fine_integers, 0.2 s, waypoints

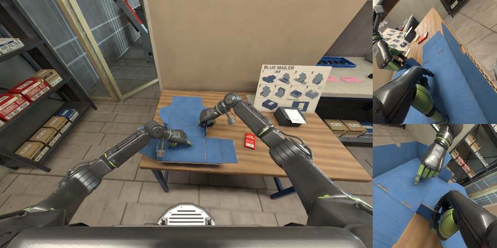R 550 -111 59, 7 -1 -100, 1 100 -1, 0, tips 18 37 106, 19 51 108, 6 45 66, -10 40 58, -21 39 53. L 450 33 13, 15 1 -99, -16 99 -1, 73, tips 15 14 122, 18 -105 124, 6 -44 74, -10 -40 66, -22 -39 60. Base. Head 0 50. Camera 99 0 624, 64 0 -77, 0 -100 0
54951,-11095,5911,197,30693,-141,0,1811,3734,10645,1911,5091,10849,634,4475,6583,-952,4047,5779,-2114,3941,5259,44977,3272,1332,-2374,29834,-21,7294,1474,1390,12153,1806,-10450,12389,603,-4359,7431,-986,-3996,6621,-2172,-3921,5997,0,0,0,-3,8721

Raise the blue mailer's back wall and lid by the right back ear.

53045,-11023,5920,198,30004,-127,0,2011,5634,9244,2424,3238,9318,634,4475,6283,-965,4067,5759,-2104,4019,5160,44923,3719,86,-2498,29896,238,5778,1700,725,12311,1619,-9131,12708,604,-4357,7510,-987,-4000,6688,-2140,-3925,6030,-3,-6,0,2,8720
